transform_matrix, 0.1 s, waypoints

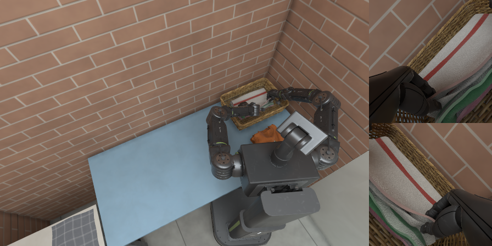R 662 -246 82, 8 5 -100, 87 48 9, 2, tips 12 29 106, 18 44 106, 4 44 107, -10 39 102, -24 40 91. L 587 -48 83, 10 2 -100, -97 -21 -10, 3, tips 14 -28 106, 18 -44 106, 5 -44 107, -11 -38 102, -23 -40 91. Base. Camera -240 329 1328, 53 3 -85, -6 -100 -7
right matrix: -0.484 0.872 0.078 0.662 0.875 0.482 0.048 -0.246 0.004 0.091 -0.996 0.082; gripper: 0.002; thumb: 0.012 0.029 0.106; index: 0.018 0.044 0.106; middle: 0.004 0.044 0.107; ring: -0.010 0.039 0.102; little: -0.024 0.040 0.091
left matrix: 0.212 -0.973 0.096 0.587 -0.977 -0.211 0.020 -0.048 0.001 -0.098 -0.995 0.083; gripper: 0.003; thumb: 0.014 -0.028 0.106; index: 0.018 -0.044 0.106; middle: 0.005 -0.044 0.107; ring: -0.011 -0.038 0.102; little: -0.023 -0.040 0.091
base: 0.000 0.000 0.000

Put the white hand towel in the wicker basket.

right matrix: -0.484 0.872 0.074 0.660 0.875 0.482 0.041 -0.247 0.001 0.085 -0.996 0.081; gripper: 0.000; thumb: 0.017 0.062 0.090; index: 0.016 0.027 0.098; middle: 0.004 0.033 0.101; ring: -0.011 0.039 0.102
left matrix: 0.212 -0.973 0.088 0.585 -0.977 -0.211 0.019 -0.048 0.000 -0.090 -0.996 0.082; gripper: 0.000; thumb: 0.016 -0.059 0.091; index: 0.016 -0.026 0.098; middle: 0.004 -0.034 0.101; little: -0.024 -0.040 0.092
